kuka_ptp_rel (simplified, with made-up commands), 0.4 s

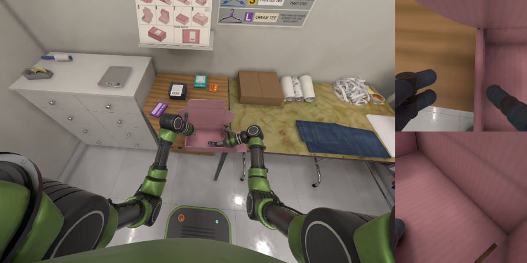R joints 4 11 80 59 -100 8, 594 -69 768, 54 65 -53, 82 -54 18, 120, tips 0 -68 146, 12 70 146, -12 67 147. L joints -11 4 113 23 -92 96, 553 129 831, 41 22 -89, 1 -97 -23, 50, tips 0 34 145, 12 -33 146, -12 -33 146. Torso joints 550. Base. Camera 101 6 1543, 55 5 -84, 9 -100 0

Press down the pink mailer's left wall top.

R: PTP_REL {A1 -0.02, A2 0.05, A3 -0.10, A4 -0.01, A5 0.03, A6 -0.01}
R: GRIP(118.9)
L: PTP_REL {A1 1.26, A2 -0.95, A3 -1.16, A4 0.90, A5 1.49, A6 -0.02}
L: GRIP(50.2)
